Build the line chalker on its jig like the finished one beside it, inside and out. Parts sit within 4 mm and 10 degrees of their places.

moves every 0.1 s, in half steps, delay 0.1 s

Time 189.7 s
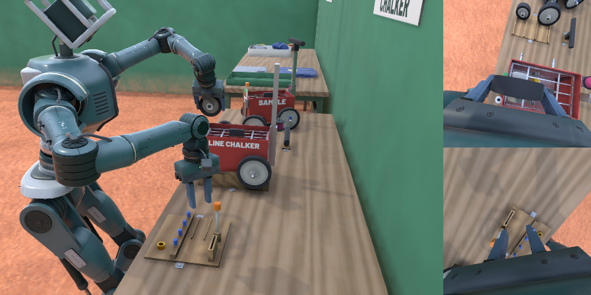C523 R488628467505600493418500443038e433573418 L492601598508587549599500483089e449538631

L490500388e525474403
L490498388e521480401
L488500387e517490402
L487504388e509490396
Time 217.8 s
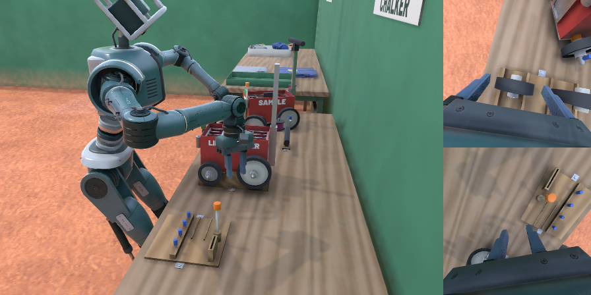C523 R514628511504600493414500449038e454573467 L505656716509587549599500483108e447569724

L499536498
L499536498
L497530500
L499524498
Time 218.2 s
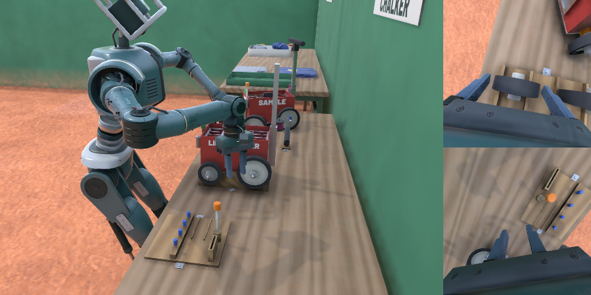C523 R514628511504600493414500449038e454573467 L505664715509587549599500483108e450572722

L500514500
L501508502
hold
hold
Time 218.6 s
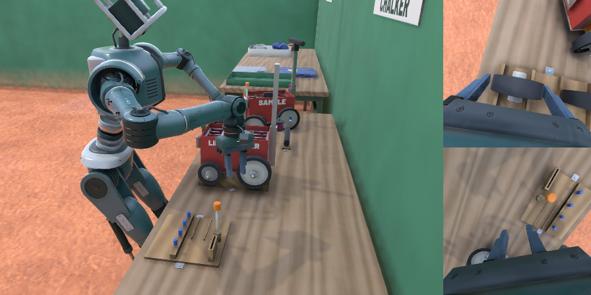C523 R514628511504600493414500449038e454573467 L505666716509587549599500483108e451573722

hold
L499500498500500500460
L500500500500500500460
L500500500500500500460
L500500500500500500460
L500500500500500500460
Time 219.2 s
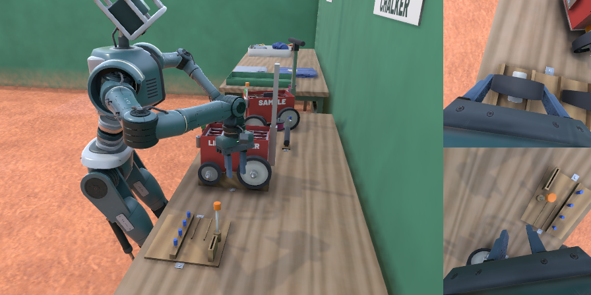C523 R514628511504600493414500449038e454573467 L505666716509587549599500483089e451573722

L500500500500500500490
L500500500500500500490
L500500500500500500490
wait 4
L500496500
L500488500
L502474499
L502460499
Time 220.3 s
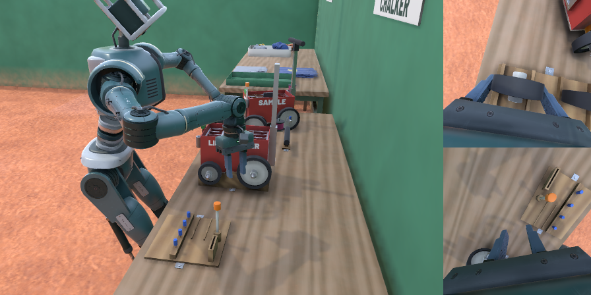C523 R514628511504600493414500449038e454573467 L505665716509587549599500483089e451572722

L502448499501502502500
L506444495500508500500e479480510
L514452488500522500500e487482506
L524466479500536500500
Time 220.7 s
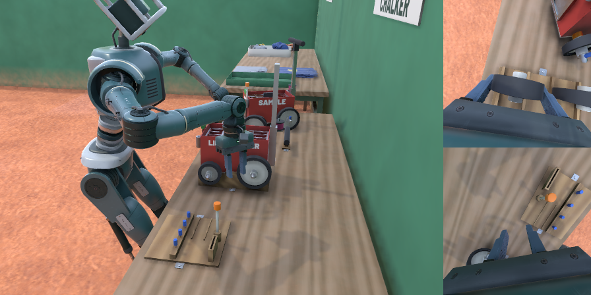C523 R514628511504600493414500449038e454573467 L505656715510587549598500481089e447569724

L532482470500552500500
L539492462502562499500
L542496460502566499500
L542498457500568500500
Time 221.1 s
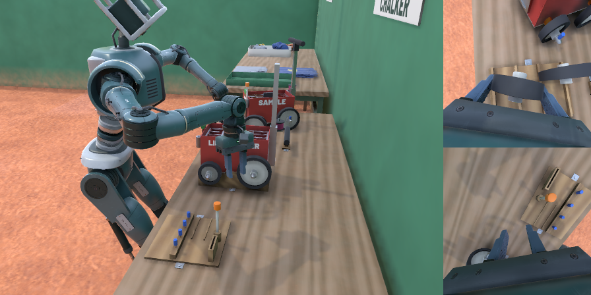C523 R514628511504600493414500449038e454573467 L512651709525587543586500449089e445568725

L540500458500568500500
L537500453499568498500
L530498451499568498500
L521498448500568500500
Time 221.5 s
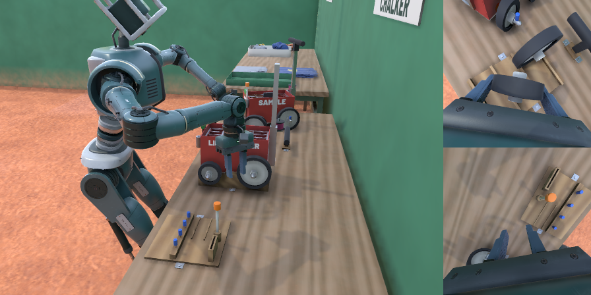C523 R514628511504600493414500449038e454573467 L520651700542587526552500415089e444568725

L513498444502568499500
L506498442499568498500
L502498441500568500500
L501498442500568500500
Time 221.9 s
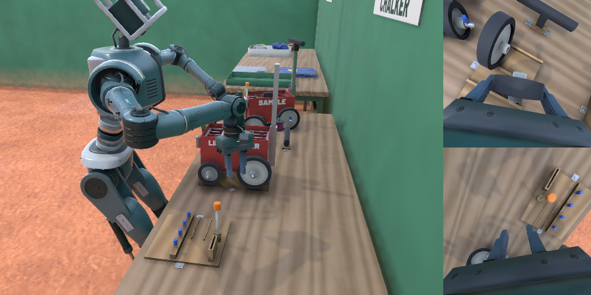C523 R514628511504600493414500449038e454573467 L523651689549587503506500400089e442568725

L499500440500568500500
L498500442500568500500
L495500441502568499500
L492500444502568499500
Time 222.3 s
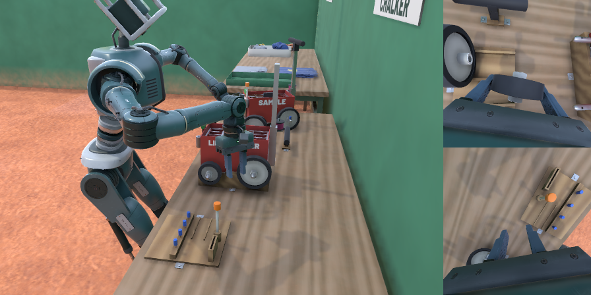C523 R514628511504600493414500449038e454573467 L523651676545587479459499409089e444567725

L483506449500570500500
L475512455500570500500
L465518462499570498500
L460520465499568498500
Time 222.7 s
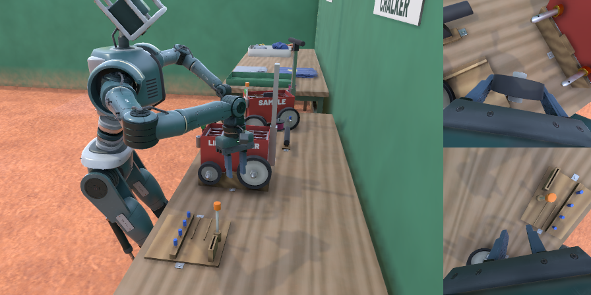C523 R514628511504600493414500449038e454573467 L520653666529587461421500439089e449568723

L456522469502568499500
L454524471502568499500
L458522472500564500500
L464518476500556500500
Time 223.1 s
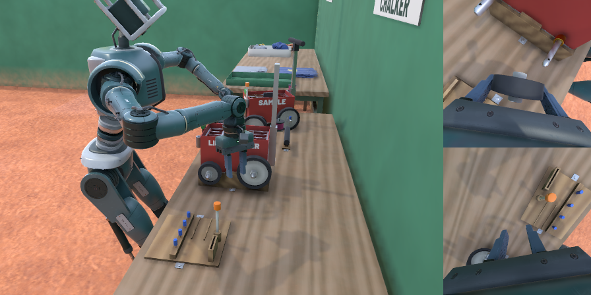C523 R514628511504600493414500449038e454573467 L510658659505587451401500489089e455572720

L471514478499542498500
L479510481499526498500e518500490
L488504486500512500500e516494491
L497500490e509496495
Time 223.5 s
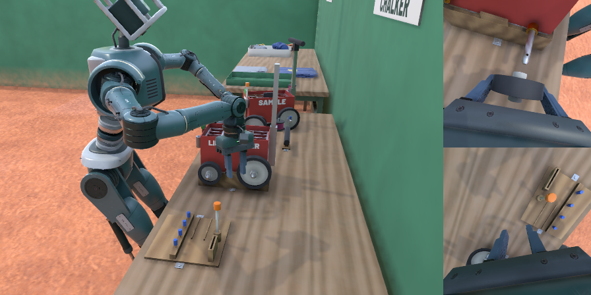C523 R514628511504600493414500449038e454573467 L505661655493587451401500514089e458573719

L499498493e502502499
L500500497500500500500
L500500500
hold
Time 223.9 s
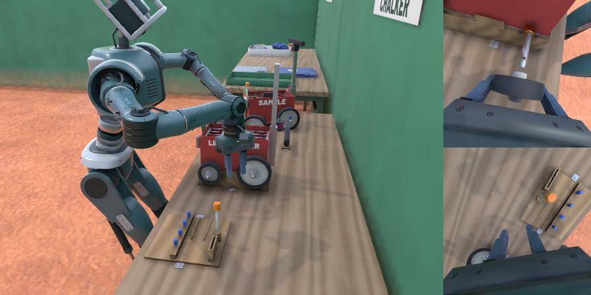C523 R513628511504600493414500449038e454573467 L505661653492587451401500516089e459573718

hold
L499500498
L499502496
L498502491500502500500
L497504490
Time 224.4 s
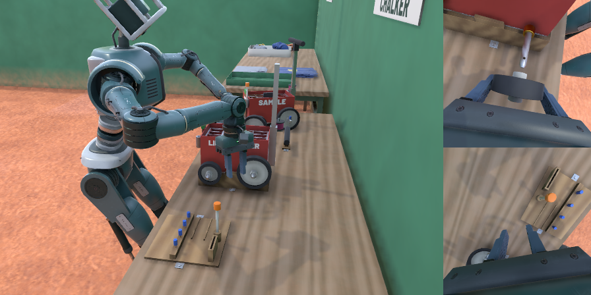C523 R514628511504600493414500449038e454573467 L505661653492587451401500516089e459573718

L496502485
L494502484
L495500475
L494500468
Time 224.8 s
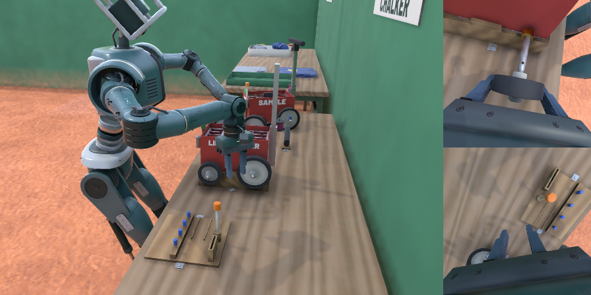C523 R514628511504600493414500449038e454573467 L504662650491587451401500517089e460573717

L491500455
L490502451
L489502449
L489502449
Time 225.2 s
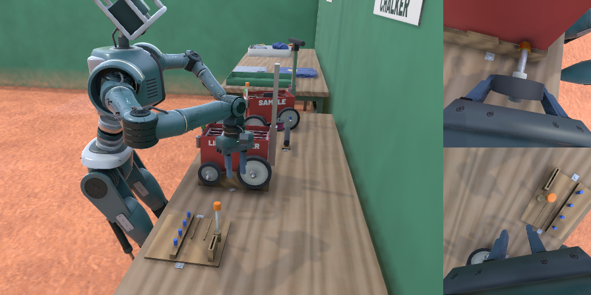C523 R513628511504600493414500449038e454573467 L503661642492587451401500517089e464574715

L490502454
L492504465
L495504478
L495504488
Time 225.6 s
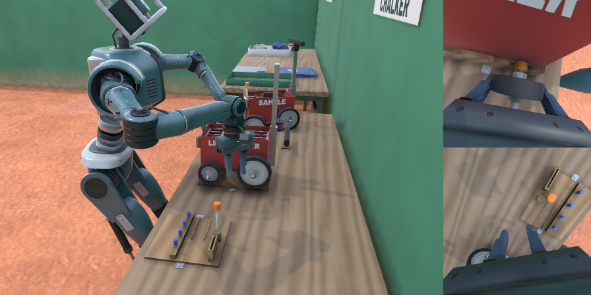C523 R514628511504600493414500449038e454573467 L501661633492587451401500517089e468574711

hold
L497504497
hold
hold
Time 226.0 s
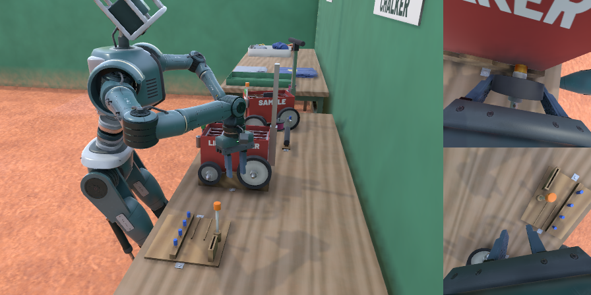C523 R514628511504600493414500449038e454573467 L501661632492587451401500517089e469574711

hold
L500500500500500500500
hold
hold
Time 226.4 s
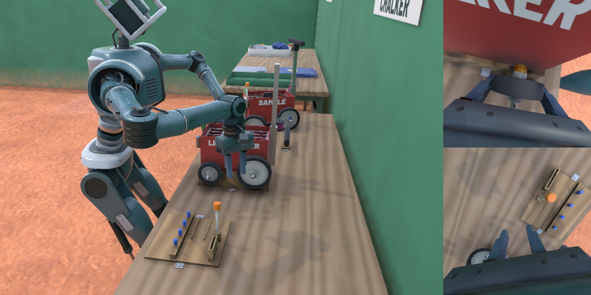C523 R514628511504600493414500449038e454573467 L501661632492587452401500517089e469574711

hold
L500500500500500500514
hold
hold
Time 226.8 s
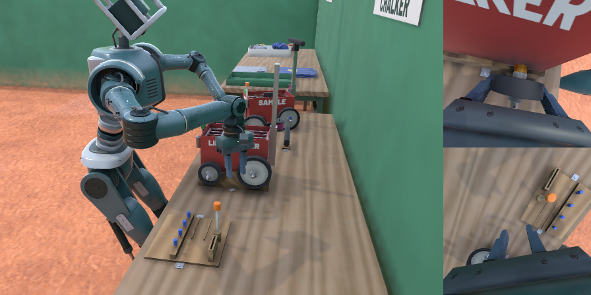C523 R513628511504600493414500449038e454573467 L501661632492587452401500517090e469574711

hold
hold
hold
L501500504
L501496510498500501500
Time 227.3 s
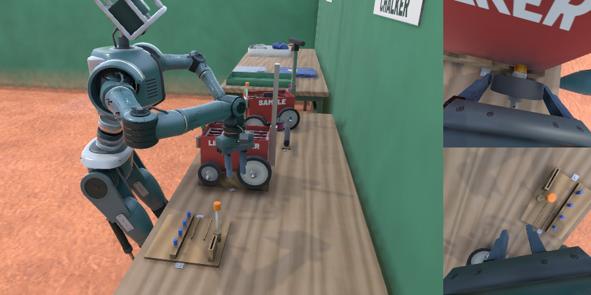C523 R514628511504600493414500449038e454573467 L501661632492587452401500517103e469574711

L502486524
L505476540
L514466557503496500500
L520460567504488499500
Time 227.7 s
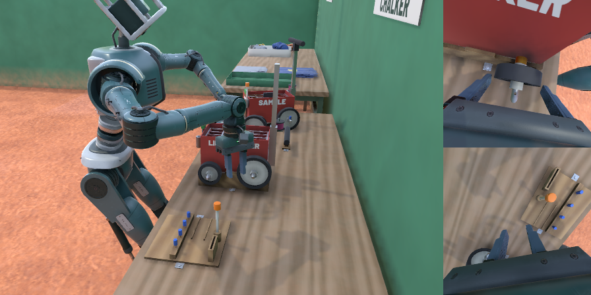C523 R514628511504600493414500449038e454573467 L502658638492587451401500517103e465573714

L531452574508476501500
L538450576511464501500
L549446577517450501500
L552446577518442503460
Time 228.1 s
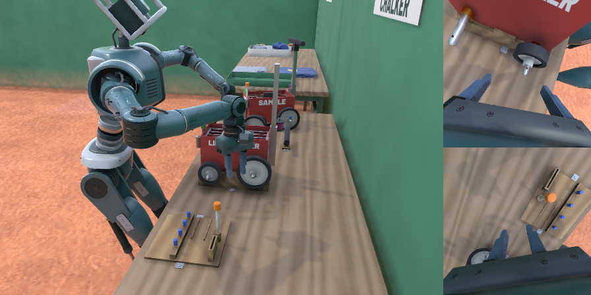C523 R514628511504600493414500449038e454573467 L510646655503591458400499491103e454567721

L554446580521438506460e482468507
L554454583521436506460
L557464583521436509460
L557476586517436511463
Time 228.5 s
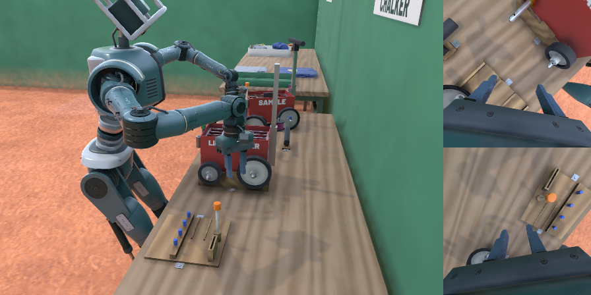C523 R514628511504600493414500449038e454573467 L520637670514595473412500453078e451562722

L559488589516438513500
L556498591516438516500
L557502593513438518500
L556502589510438518500e555490466
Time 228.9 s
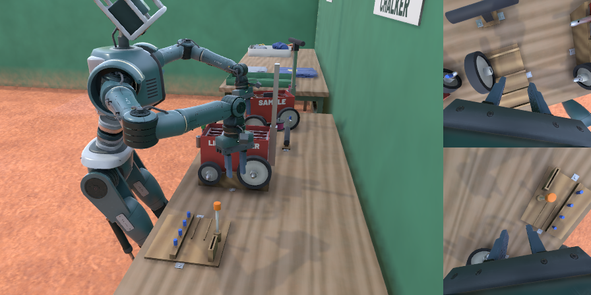C523 R513628511504600493414500449038e454573467 L531635689512599491441499419046e456560719

L551504580509444516500
L545504569507450515500
L530508551505464512500
L520510533502478506500
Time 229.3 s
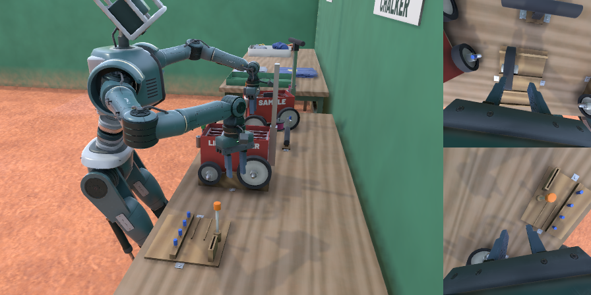C523 R514628511504600493414500449038e454573467 L541636705502600498477499403046e467560712

L509510516503490503500
L504508505503496500500
L501506502
L500504500
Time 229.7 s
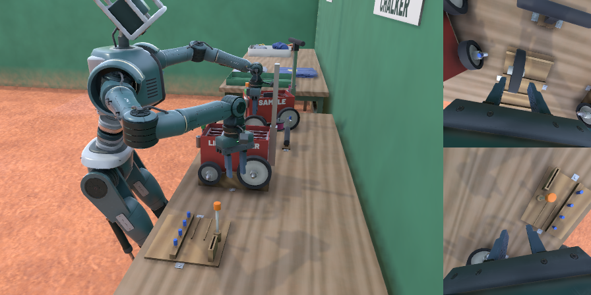C523 R514628511504600493414500449038e454573467 L543637708500600500484500401046e471561709

hold
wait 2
L498504501
L497510503
L497518503
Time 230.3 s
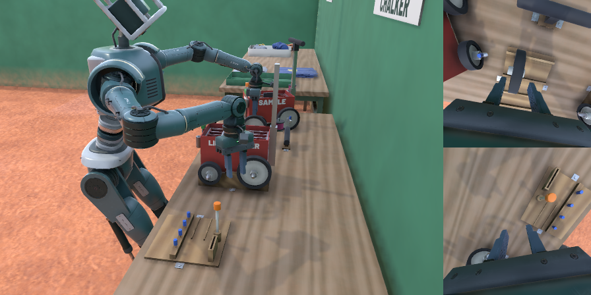C523 R514628511504600493414500449038e454573467 L543638708500600500484500401046e471561709

L497524503
L497530503
L500530503
L498526501
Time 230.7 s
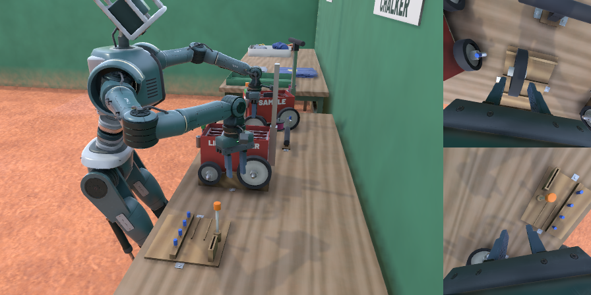C523 R514628511504600493414500449038e454573467 L542643709500600500484500401046e471563709

L500518500
L500512500
L500506500
hold
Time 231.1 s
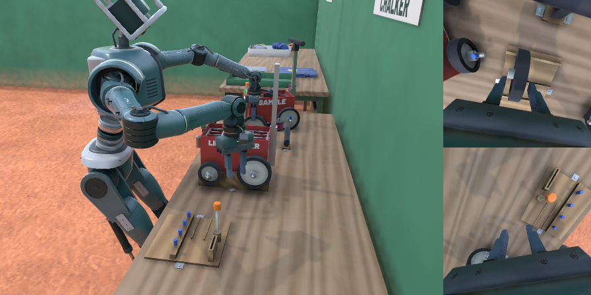C523 R514628511504600493414500449038e454573467 L542647709500600500483500401046e472566709

L500500500
L500500500500500500460
L500500500500502500460
L500500500500502500460
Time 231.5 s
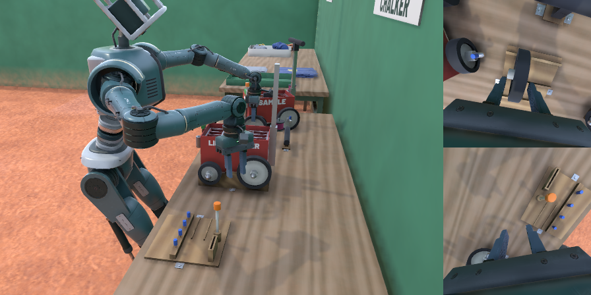C523 R514628511504600493414500449038e454573467 L542647709500600500483500401036e472566709

hold
hold
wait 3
L500496500
L500492500
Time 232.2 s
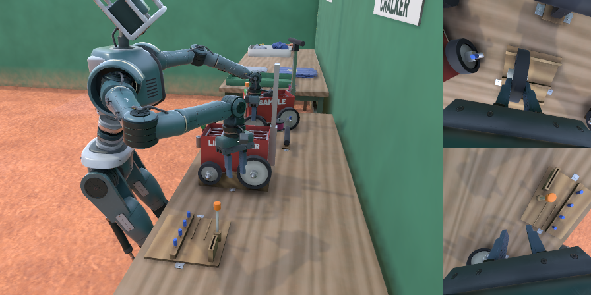C523 R514628511504600493414500449038e454573467 L542647709500600500483500402024e472566709

L500478500
L502466499
L502452496
L499446490
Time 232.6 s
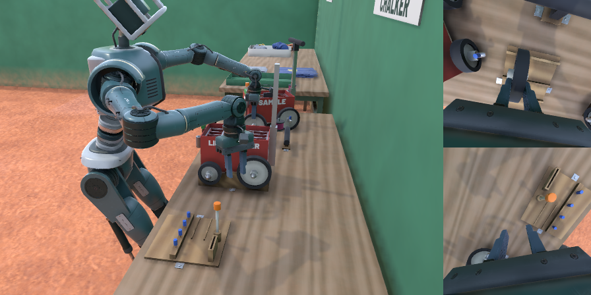C523 R514628511504600493414500449038e454573467 L542644709500600500483500402024e471564709

L501452473
L503468453
L506486430e512484487
L508502410e525486477
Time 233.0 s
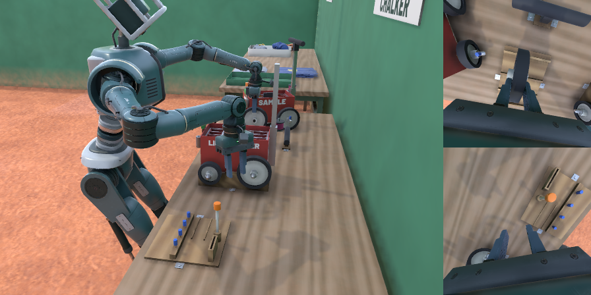C523 R513628511504600493414500449038e454573467 L543635704500600500483500401024e470560710

L507510397
L506514393498500501500
L506516393
L508516394
